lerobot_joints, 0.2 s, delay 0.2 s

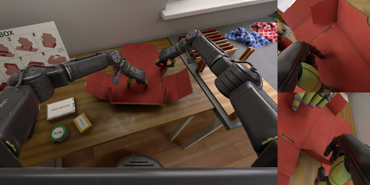R joints 66 15 -60 30 96 -68 -89, 631 -146 841, 13 -1 -99, 6 100 0, 16, tips 17 24 106, 18 66 108, 6 44 74, -10 40 66, -21 39 60. L joints 66 20 -87 67 102 -51 -57, 506 4 817, 1 -1 -100, 1 100 -1, 53, tips 15 1 125, 15 -89 125, 6 -43 73, -10 -40 64, -21 -39 59. Torso joints 453. Base. Head 0 57. Camera 91 1 1409, 54 0 -84, 0 -100 0
{"right_j1.pos": 66.0, "right_j2.pos": 15.4, "right_j3.pos": -60.2, "right_j4.pos": 29.8, "right_j5.pos": 96.0, "right_j6.pos": -67.8, "right_j7.pos": -88.6, "right_grip.pos": 17, "right_thumb_x.pos": 17.0, "right_thumb_y.pos": 23.8, "right_thumb_z.pos": 106.3, "right_index_x.pos": 17.6, "right_index_y.pos": 66.3, "right_index_z.pos": 107.9, "right_middle_x.pos": 6.4, "right_middle_y.pos": 43.8, "right_middle_z.pos": 74.4, "right_ring_x.pos": -10.0, "right_ring_y.pos": 40.2, "right_ring_z.pos": 66.2, "right_little_x.pos": -21.0, "right_little_y.pos": 38.8, "right_little_z.pos": 59.7, "left_j1.pos": 65.9, "left_j2.pos": 20.0, "left_j3.pos": -87.3, "left_j4.pos": 66.9, "left_j5.pos": 102.3, "left_j6.pos": -50.7, "left_j7.pos": -56.6, "left_grip.pos": 55, "left_thumb_x.pos": 15.5, "left_thumb_y.pos": 1.4, "left_thumb_z.pos": 124.6, "left_index_x.pos": 14.6, "left_index_y.pos": -89.1, "left_index_z.pos": 125.5, "left_middle_x.pos": 6.2, "left_middle_y.pos": -43.4, "left_middle_z.pos": 72.9, "left_ring_x.pos": -10.4, "left_ring_y.pos": -40.4, "left_ring_z.pos": 64.4, "left_little_x.pos": -21.1, "left_little_y.pos": -39.0, "left_little_z.pos": 58.6, "t1.pos": 453.2, "forward.pos": 0.0, "left.pos": 0.0, "turn_left.pos": 0.0, "pan.pos": -0.1, "tilt.pos": 57.2}

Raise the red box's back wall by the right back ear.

{"right_j1.pos": 66.2, "right_j2.pos": 15.1, "right_j3.pos": -60.2, "right_j4.pos": 29.0, "right_j5.pos": 96.1, "right_j6.pos": -67.9, "right_j7.pos": -89.1, "right_grip.pos": 8, "right_thumb_x.pos": 17.9, "right_thumb_y.pos": 29.6, "right_thumb_z.pos": 106.6, "right_index_x.pos": 18.6, "right_index_y.pos": 58.5, "right_index_z.pos": 108.1, "right_middle_x.pos": 6.5, "right_middle_y.pos": 43.8, "right_middle_z.pos": 74.4, "right_ring_x.pos": -10.3, "right_ring_y.pos": 40.1, "right_ring_z.pos": 66.5, "right_little_x.pos": -20.7, "right_little_y.pos": 38.7, "right_little_z.pos": 59.8, "left_j1.pos": 65.4, "left_j2.pos": 19.0, "left_j3.pos": -88.4, "left_j4.pos": 65.5, "left_j5.pos": 101.3, "left_j6.pos": -50.7, "left_j7.pos": -56.5, "left_grip.pos": 57, "left_thumb_x.pos": 14.9, "left_thumb_y.pos": 0.6, "left_thumb_z.pos": 124.4, "left_index_x.pos": 15.0, "left_index_y.pos": -94.7, "left_index_z.pos": 125.2, "left_middle_x.pos": 6.2, "left_middle_y.pos": -43.4, "left_middle_z.pos": 73.0, "left_ring_x.pos": -10.5, "left_ring_y.pos": -40.4, "left_ring_z.pos": 64.4, "left_little_x.pos": -20.7, "left_little_y.pos": -39.1, "left_little_z.pos": 58.7, "t1.pos": 452.8, "forward.pos": 0.0, "left.pos": 0.1, "turn_left.pos": 0.0, "pan.pos": -0.1, "tilt.pos": 57.2}
